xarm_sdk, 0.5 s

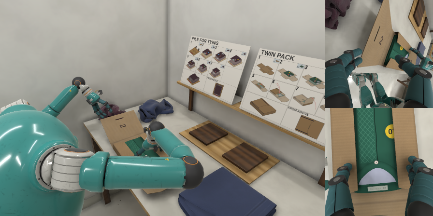R 472 -67 53, 15 44 -88, 97 -25 4, 126, tips 0 -73 146, 12 73 146, -12 73 147. L 479 304 143, 34 -54 -77, 13 -79 60, 76, tips 0 46 145, 12 -46 147, -12 -47 146. Base. Camera -79 -715 757, 63 62 -47, 70 -72 -1
right.set_servo_cartesian([472.3, -67.2, 53.4, 177.4, -27.9, 76.5])
right.set_gripper_position(850)
right.move_thumb(0.0, -72.5, 146.0)
right.move_index(11.5, 73.4, 146.1)
right.move_middle(-11.5, 73.3, 147.1)
left.set_servo_cartesian([479.5, 304.5, 142.5, 142.0, -11.2, 18.1])
left.set_gripper_position(509)
left.move_thumb(0.0, 46.2, 145.3)
left.move_index(11.5, -46.0, 146.6)
left.move_middle(-11.5, -46.8, 146.3)
base.move(0.0, 0.0, 0.0)

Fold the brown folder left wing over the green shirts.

right.set_servo_cartesian([472.2, -66.4, 51.8, 177.6, -28.1, 76.5])
right.set_gripper_position(848)
right.move_thumb(0.0, -72.0, 146.6)
right.move_index(11.5, 73.3, 146.1)
right.move_middle(-11.5, 70.9, 147.7)
left.set_servo_cartesian([472.0, 277.0, 171.2, 141.7, -10.6, 18.4])
left.set_gripper_position(482)
left.move_thumb(0.0, 46.8, 146.0)
left.move_index(11.5, -45.7, 146.6)
left.move_middle(-11.5, -38.8, 146.3)
